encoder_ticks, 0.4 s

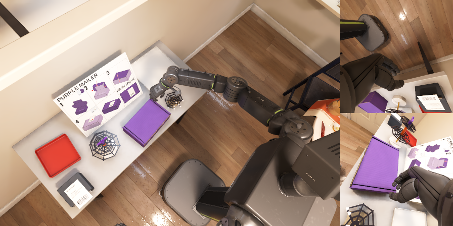R joints 61 22 -69 54 80 -62 -42, 612 -126 156, -8 -19 -98, 40 89 -21, 16, tips 12 25 104, 18 53 105, 3 54 105, -11 54 102, -23 56 92. L joints 9 95 -69 102 -8 6 -65, 342 489 123, 90 -3 -44, 42 34 84, 20, tips 13 -23 104, 17 -56 105, 3 -56 106, -10 -57 102, -23 -58 92. Torso joints 878. Base. Camera 383 293 1194, 11 -35 -93, -76 -64 15
2744,2299,1263,2661,2956,1342,1567,16,12,25,104,18,53,105,3,54,105,-11,54,102,-23,56,92,2149,3134,1261,3206,1962,2120,1304,20,13,-23,104,17,-56,105,3,-56,106,-10,-57,102,-23,-58,92,878,0,0,2048

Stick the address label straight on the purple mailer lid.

2746,2300,1262,2663,2957,1341,1568,16,12,25,104,18,53,105,3,54,105,-11,54,102,-23,56,92,2276,3047,1148,2950,2259,2232,811,21,12,-22,105,17,-55,105,3,-56,105,-10,-57,102,-23,-58,92,877,0,0,2048
